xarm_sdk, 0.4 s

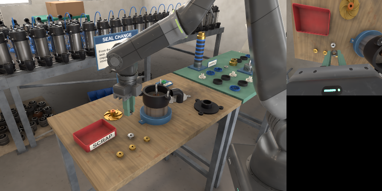R 545 -122 121, 0 0 -100, -39 -92 0, 20. Camera 400 492 534, 13 -86 -49, -99 -15 -1
arm.set_servo_cartesian([545.4, -122.1, 121.5, 179.9, 0.2, -23.1])
arm.set_gripper_position(157)

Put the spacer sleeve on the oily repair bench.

arm.set_servo_cartesian([573.2, -72.3, 42.8, 179.9, 0.0, -21.1])
arm.set_gripper_position(120)
